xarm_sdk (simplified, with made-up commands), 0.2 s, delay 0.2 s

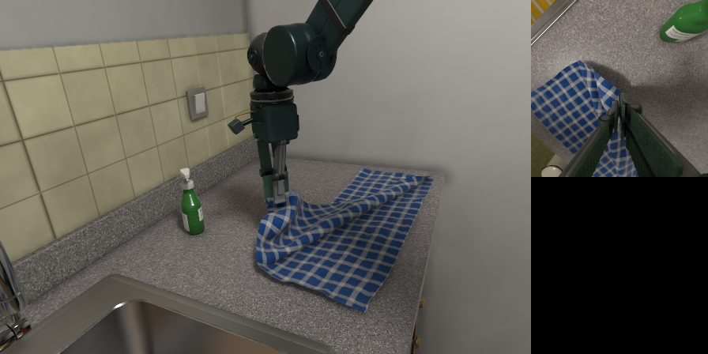R 715 -13 115, 1 1 -100, 98 -22 1, 2. Camera 89 418 454, 78 -50 -36, -56 -82 -8
arm.set_servo_cartesian([714.9, -12.6, 114.8, 179.5, -0.6, 77.2])
arm.set_gripper_position(13)

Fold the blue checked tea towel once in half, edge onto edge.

arm.set_servo_cartesian([626.0, -28.1, 146.8, 180.2, -0.1, 88.0])
arm.set_gripper_position(0)
